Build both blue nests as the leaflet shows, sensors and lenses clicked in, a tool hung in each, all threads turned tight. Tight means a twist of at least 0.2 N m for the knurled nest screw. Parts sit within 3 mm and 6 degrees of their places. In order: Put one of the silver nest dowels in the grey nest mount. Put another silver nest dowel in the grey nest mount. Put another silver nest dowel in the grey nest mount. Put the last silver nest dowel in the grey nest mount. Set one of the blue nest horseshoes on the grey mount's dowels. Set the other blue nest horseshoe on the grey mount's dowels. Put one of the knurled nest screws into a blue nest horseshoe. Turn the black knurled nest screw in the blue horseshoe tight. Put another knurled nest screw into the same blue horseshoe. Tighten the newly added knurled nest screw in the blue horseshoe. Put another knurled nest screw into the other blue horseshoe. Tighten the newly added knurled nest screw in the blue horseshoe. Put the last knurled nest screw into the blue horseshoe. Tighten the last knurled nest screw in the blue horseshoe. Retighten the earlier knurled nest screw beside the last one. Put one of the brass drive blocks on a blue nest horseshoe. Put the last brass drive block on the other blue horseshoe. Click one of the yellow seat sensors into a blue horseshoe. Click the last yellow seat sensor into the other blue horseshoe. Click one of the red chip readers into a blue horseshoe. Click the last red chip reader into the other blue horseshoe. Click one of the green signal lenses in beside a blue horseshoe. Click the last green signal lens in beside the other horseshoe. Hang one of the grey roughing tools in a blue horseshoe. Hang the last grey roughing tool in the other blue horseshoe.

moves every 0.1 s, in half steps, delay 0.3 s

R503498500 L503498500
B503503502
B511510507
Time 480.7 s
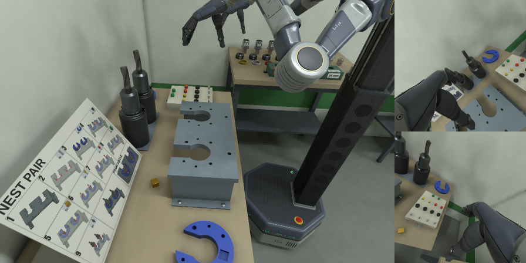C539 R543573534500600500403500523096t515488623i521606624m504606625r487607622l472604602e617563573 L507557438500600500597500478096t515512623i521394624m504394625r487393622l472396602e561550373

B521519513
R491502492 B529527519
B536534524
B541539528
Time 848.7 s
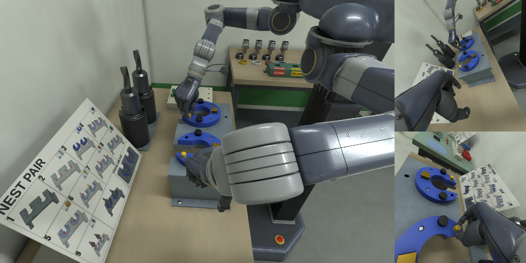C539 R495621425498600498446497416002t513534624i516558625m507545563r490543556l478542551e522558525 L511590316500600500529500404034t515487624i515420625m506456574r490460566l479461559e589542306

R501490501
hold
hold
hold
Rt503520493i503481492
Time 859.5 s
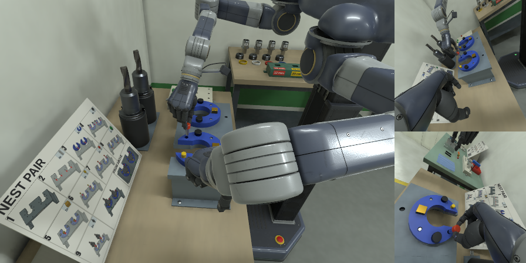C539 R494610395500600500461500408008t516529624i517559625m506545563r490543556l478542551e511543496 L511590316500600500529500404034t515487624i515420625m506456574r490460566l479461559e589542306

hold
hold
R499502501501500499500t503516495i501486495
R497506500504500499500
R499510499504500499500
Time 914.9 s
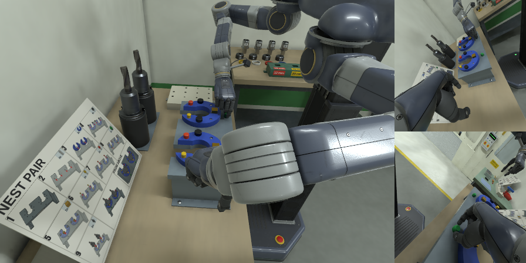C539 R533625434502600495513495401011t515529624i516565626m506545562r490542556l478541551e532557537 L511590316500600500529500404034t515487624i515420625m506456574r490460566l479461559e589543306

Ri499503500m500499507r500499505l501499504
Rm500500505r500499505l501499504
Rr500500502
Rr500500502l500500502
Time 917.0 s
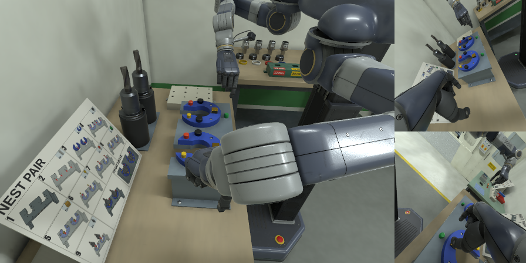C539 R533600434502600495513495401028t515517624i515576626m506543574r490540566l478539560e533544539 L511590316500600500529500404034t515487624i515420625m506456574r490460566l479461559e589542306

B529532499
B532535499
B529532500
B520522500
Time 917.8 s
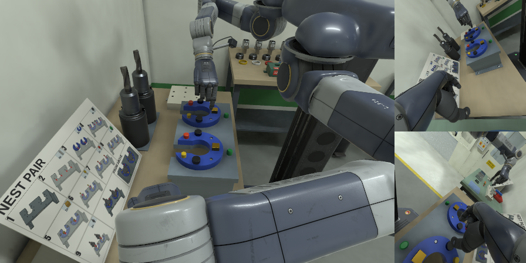C539 R513600415502600496512496401028t515517624i515576626m506543574r490540566l478539560e515544521 L491591297501600501529501404034t515487624i515420625m506456574r490460566l479461559e571542287

hold
hold
hold
hold
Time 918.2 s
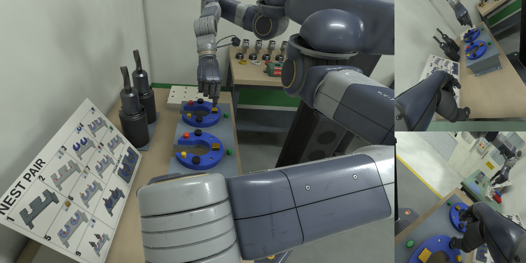C539 R516599417501600495512495401028t515517624i515576626m506543574r490540566l478539560e516544522 L493589299500600500529500404034t515487624i515420625m506456574r490460566l479461559e571542288

hold
hold
hold
Rt500498501i500504501m500500504r500500501
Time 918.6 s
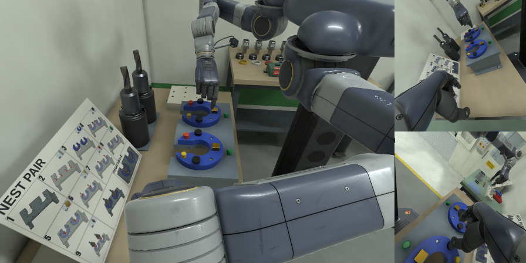C539 R515600416502600495512495401028t515517624i515576626m506543574r490540566l478539560e515544521 L492590298500600500529500404034t515487624i515420625m506456574r490460566l479461559e571542287

Rt500489501i502513501m499501518r500496509l500500502
Rt500479500i504521500m498519540r499510538l501499522
Rt500475498i505520499m498550545r496536553l498520545
Rt500481498i504517498m499559532r498564543l492555543
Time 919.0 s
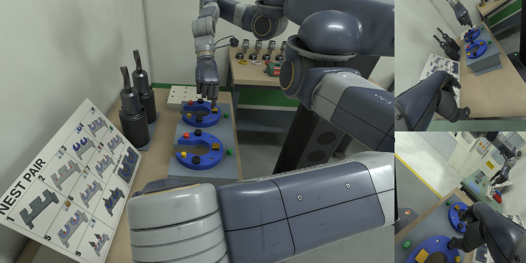C539 R514600416502600495512495401033t515514625i515581627m506543580r490539568l478539560e515544521 L492590298500600500529500404034t515487624i515420625m506456574r490460566l479461559e571542287

Rm500545511l492561522
Rm500520500r501529503l495540500
Rm500507499r500513498l501515494
Rr500507499l501508496 Li500499500
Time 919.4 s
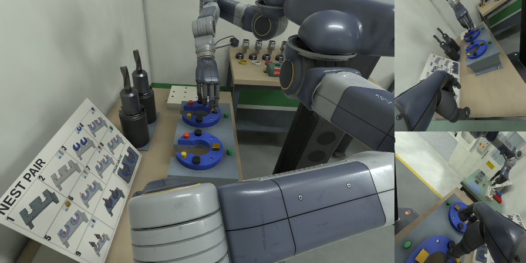C539 R515600416502600495512495401096t515489623i520604625m504600626r487593624l472585610e515544521 L492590298500600500529500404034t515487624i515420625m506456574r490460566l479461559e571542287

Rm500501500l500507496 Lt513495501i500490500m500500504r500500501
Rl499506497 Lt540473495i503472496m498492528r500501513l500499503
Lt553450479i506455486m497452550r497477546l497495526
Lt540433462i509451475m497407534r492427549l488464544
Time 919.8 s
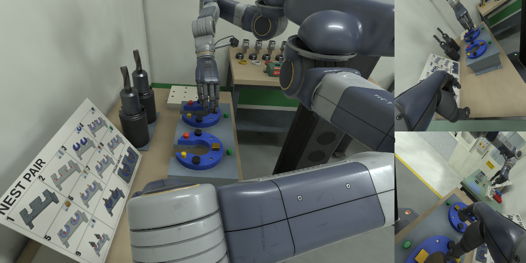C539 R515600416502600495512495401096t515488623i521604625m504606625r488606622l473600605e515544521 L492590298500600500529500404034t515487624i515420625m506456575r490460566l479461559e571542287

Lt503431454i508470482m499405503r493397516l484426529
Lt485453466i506486489m502439481r495417486l484426504
Lt487480486i503494494l488455485
Lt495498501i502499499m501502501r500491492
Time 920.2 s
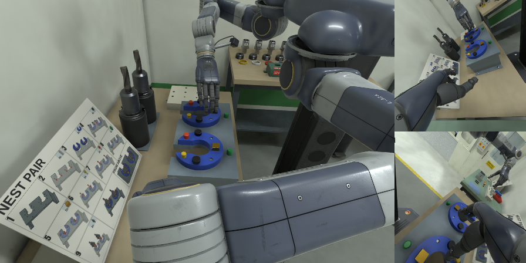C539 R515600416502600495512495401096t515488623i521604625m504606625r488606622l472604602e515544521 L492590298500600500529500404036t574430598i522368608m503390627r485417621l478444597e571542287

Lt498509511i502510509m500547519r501520514l500503502
Lt489515517i503518515m501595499r505576518l505536515
Lt479519516i502522516m501596459r507603481l514573497
Lt477515509m500558442r506579445l515572464
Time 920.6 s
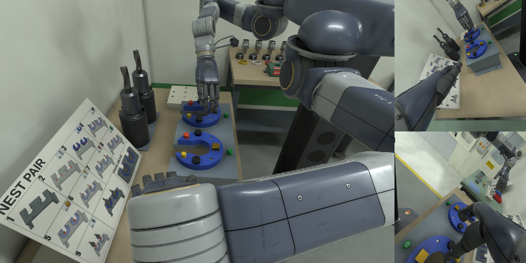C539 R515600416502600495512495401096t515488623i521604625m504606625r488606622l472604602e515544521 L492590298500600500529500404021t559400578i527363603m504365617r482360603l461383591e571542287

Lt484507502i500511505m500516459l506543452
Lt494503499i500508503l505510469
Lt499503502m500500493l504499489
Lt500504502r500499496l501499496
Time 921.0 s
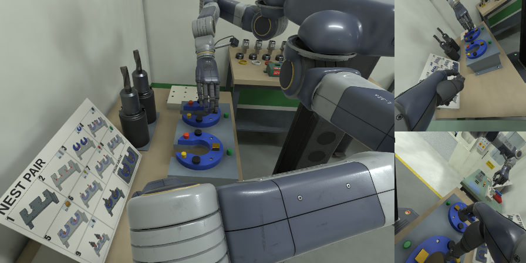C539 R515600416502600495512495401096t515488623i521604625m504606625r488606622l472604602e515544521 L492590298500600500529500404000t534419594i529385619m505460571r490463568l475464567e571542287

Lt500503501i500501501m500499496e499526499
Re500500500 Lt499501500e491554497
Le487564499
Le482566502
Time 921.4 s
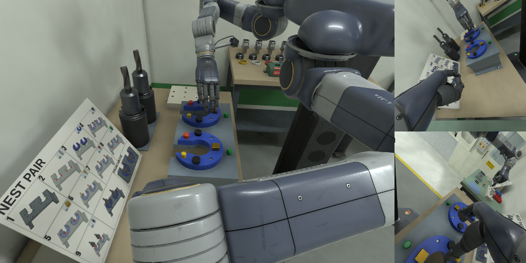C539 R515600416502600495512495401096t515488623i521604625m504606625r488606622l472604602e515544521 L492590298500600500529500404000t533422595i529390621m505460564r490462560l478463555e571544287

Le479564505
Le478566509
Rt500508501i500496501m500495500r500496500l500497502 L501498504e476558510
Rt500509501i500495501 L499498510496498501500e487534507
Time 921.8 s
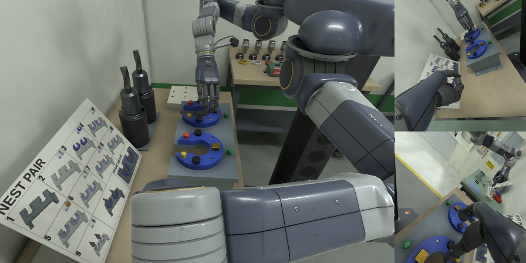C539 R515600416502600495512495401096t515488623i521604625m504606625r488606622l472604602e515544521 L492590298500600500529500404000t532422594i529390621m505459564r490462559l478463555e568559288

Rm500495500l500497502 L495498520490494502500
Ri501501499m500495500r500496499l500496502 L488498536483486503500
Rm500495500 L481498551475482506500
Rr500496500l500497501 L476500563469478506500
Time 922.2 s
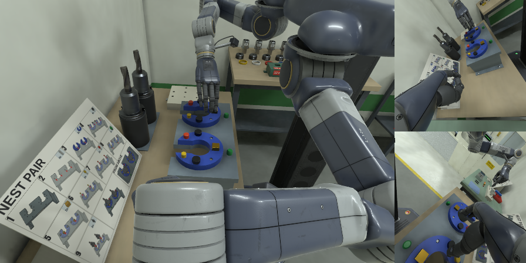C539 R515600416502600495512495401087t515497624i520596627m504602625r488602622l472601604e515544521 L491590300499600497531497405000t532422594i529390621m505459564r490462559l478463555e565567289

Rt500503500i500507498m500499500r500497500 L472500570465474508500
Rt500508501i500504499m500499500r500498500 L470500574466476512500
Rt500499500i500504498 L469500576469480518500
Rt500497500i500502499 L470500577469482523500
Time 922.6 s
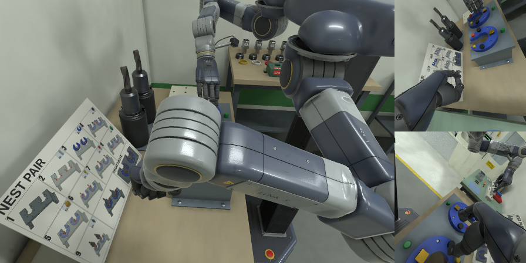C539 R515600416502600495512495401084t515498624i521596627m504597625r488598622l472597606e515544521 L486590312498596474547478415000t532422594i529390621m505459564r490462559l478463555e564566289

L470500577469486529500
Ri500503498 L470502577471490530500
Ri500504498 L470502577472494532500
Ri500505498 L472502575477500536500
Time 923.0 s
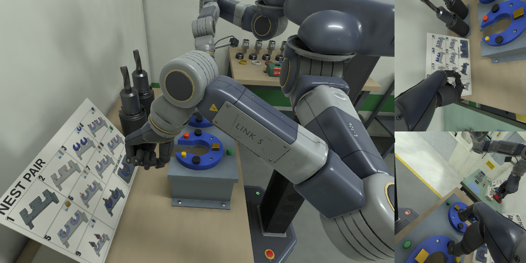C539 R515600416502600495512495401083t515498624i521595627m504596625r488597621l472597606e515544521 L478590327488586450563468429000t532422594i529390621m505459564r490462559l478463555e555562288

Rt501506501i500506499m500498501 L472502575482506541500
Rt501512501i500503499m500497500 L473502574484510543500
Rt501517501i500498500m500496500 L473502574484514543500
Rt500512501 L470502574488522541500e451514525
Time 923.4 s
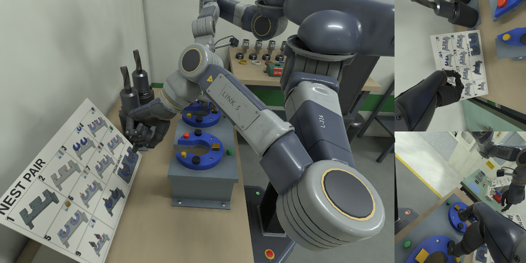C539 R515600416502600495512495401084t515497624i521595627m504596625r488597621l472597606e515544521 L471590342471571436571472435000t532422594i529390621m505459564r490462559l478463555e542560290

Rt499489499i500499499m500503500l501498501 L470502574492532540500
Ri500502499 L472502570494536538500
Ri500502499 L472502570496536535500
L469502573499536530500e490520513
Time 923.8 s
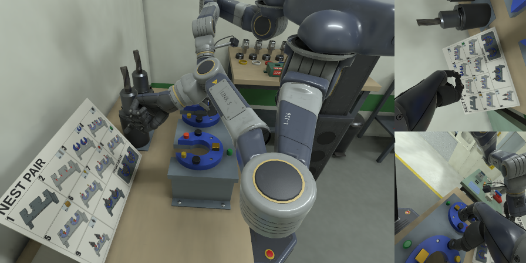C539 R515600416502600495512495401068t515511626i521595627m504593625r488597621l472597606e515544521 L462590360438548438566489426000t532422594i529390621m505459564r490462559l478463555e527564297

L465504574499536524500e485512513
R501494501502502507500 L463506573499540521500
R499488501503504514500 L463506567500544520500
R490482502508506527500 L467506557502548518500
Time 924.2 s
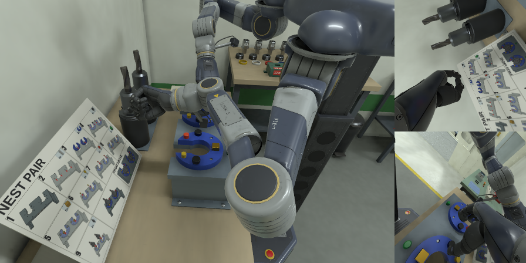C539 R515600416502600495512495401085t514497624i521597626m504596625r488597621l473595607e515544521 L454591378415531458545500410000t532422594i529390621m505459564r490462559l478463555e525569300

R477478503511510538500 L473508546503548517500
R451480508509512545500e501454487 L479512530500546511500
R427486513509512548500e497488494 L483512520497544503500
R415496516508512549500 L486510512496544501500
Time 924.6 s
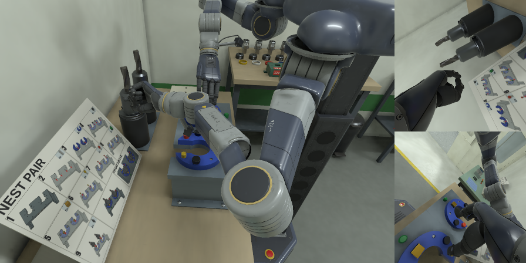C539 R511596417482598501507502400085t514497624i521597626m504596625r488597621l473595607e515533519 L446592393402518490511506401000t532422594i529390621m505459564r490462559l478463555e527573300

R414502517508512549500 L487512504496542501500
R417504517507512551500 L491518497494542500500
R420504514505512552500 L496524496494540500500
R421506516504512554500 L499534499497532500500
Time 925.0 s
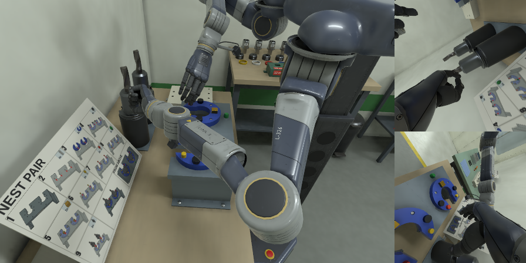C539 R492594420449585510496509400085t515497624i521597626m504596625r488597621l473595607e514531517 L443595398404517523478503403000t532422594i529390621m505459564r490462559l478463555e532577299

R420506517502510552500 L499544504500522500500
R420508517502508552500e496576501 L496550510500510500500e497524514
R423508517501508551500e503578503 L495554511e499540527
R427510515499506544500e509572506 L495556514
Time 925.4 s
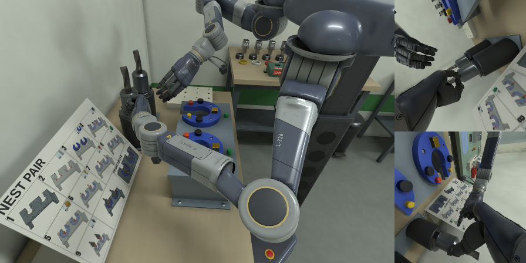C539 R472594423421559517484507402085t515497624i521597626m504596625r488597621l473595607e511543516 L442603398412517545455500411000t532422594i529390621m505459564r490462559l478463555e533584303

R431512517499504535500e511556505 L495554514
R434512517500502520500 L496540510
R435512515502500507500 L499526507
R435512515
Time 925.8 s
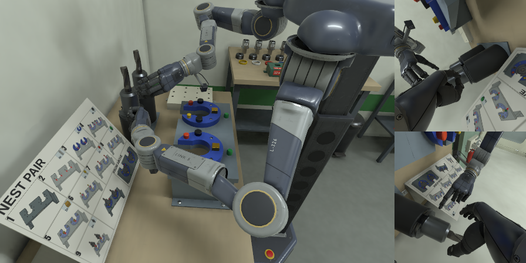C539 R456595426408533521478501402085t515497624i521597626m504596625r488597621l473595607e511555517 L441614401413517546454500411000t532422594i529390621m505459564r490462559l478463555e533591307

R437516517 L503502500
R444526515e499512496
R455540512e498522493
R475554506e504546490
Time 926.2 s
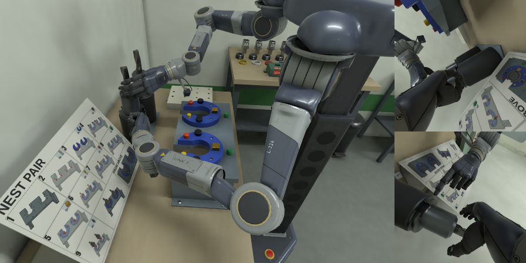C539 R439598430406527522478500403085t515497624i521597626m504596625r488597621l473595607e512560517 L440619402413517545454500411000t532422594i529390621m505459564r490462559l478463555e533595311

R492560503e510554493
R499550501
R501534501
R503516500
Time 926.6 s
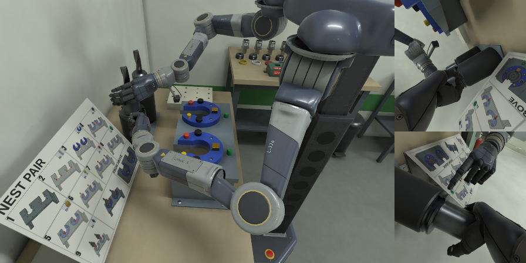C539 R432610432406528521478500402085t515497624i521597626m504596625r488597621l473595607e513568515 L440619402413518545454500411000t532422594i529390621m505459564r490462559l478463555e533595311

R503504500
hold
hold
R501498501
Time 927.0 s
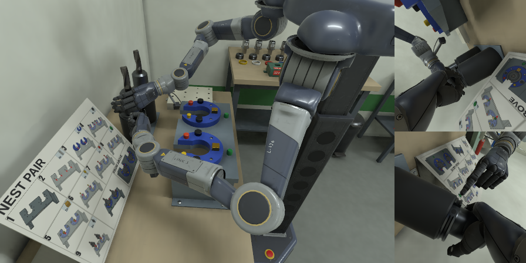C539 R432614432406527521478500402085t515497624i521597626m504596625r488597621l473595607e514572514 L440619402413518545454500411000t532422594i529390621m505459564r490462559l478463555e533595311

hold
L500498500
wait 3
Rt500505500i500497500m500495500r500494500l500488503
hold
Ri500497500m500495500r500494500l500489502
Rt500504500i501497500m500495500r500495500l500499500
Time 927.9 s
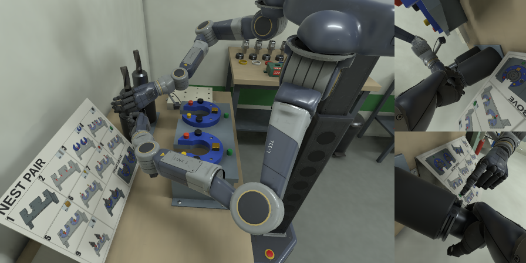C539 R432615432406527521478500402085t515497624i521597626m504596625r488597621l473595607e514572515 L440619402413518545454500411000t532422594i529390621m505459564r490462559l478463555e533595311

Rt500504500i501497500m500495500r500495500
Rt500504500i500497500m500495500r500495500
Rt500504500i500497500m500495500r500495500l500501500
Rt500504500i500497500m500495500r500495500
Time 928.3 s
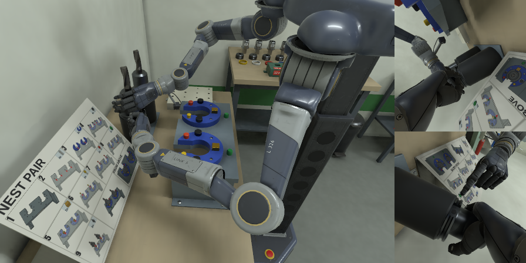C539 R432614432406527521478500402074t515503625i521593626m504590625r488590621l473583609e514572514 L440619402413517545454500411000t532422594i529390621m505459564r490462559l478463555e533595311

Rt500504500i500497500m500495500r500495500
Rt500504500i500497500m500495500r500495500
Rt500504500i500497500m500495500r500495500
Rt500504500i500497500m499495500r500495500
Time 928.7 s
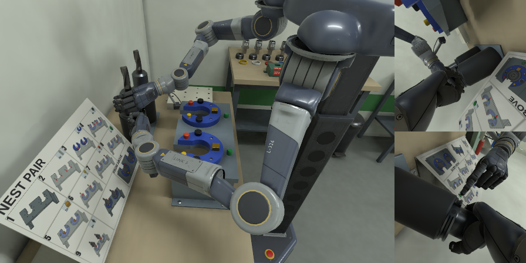C539 R432614432406527521478500402064t515507625i521589626m504584625r488583621l472586609e514572514 L440619402413518545454500411000t532422594i529390621m505459564r490462559l478463555e533595311

Rt500504500i500496500m499495500r500495500
Rt500504500m500495500r500495500
Rt500499500i500496500m500495500r500495500
Ri500496500m500495500r500501500
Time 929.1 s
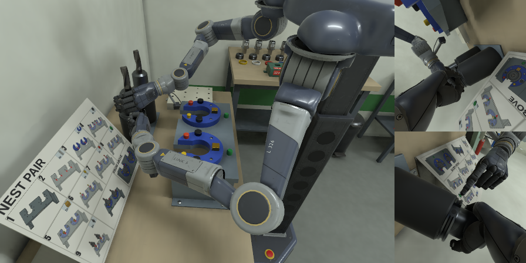C539 R432615432406527521478500402054t515512625i521585626m504577625r488576621l472586609e514572514 L440619402413517545454500411000t532422594i529390621m505459564r490462559l478463555e533595311

Ri500496500m500495500
Ri500495500m500495500
Ri500500499m500495500
Ri500501500m500495500
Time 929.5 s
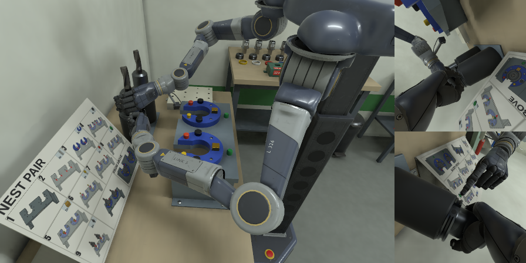C539 R432615432406527521478500402049t515512624i521580626m504571625r488573621l472586609e514572514 L440619402413518545454500411000t532422594i529390621m505459564r490462559l478463555e533595311

Rm500495500
Rm500495500
Rt500502500i500499500m500499500
Rt501517498i500492499m500497498r500498500l500499500
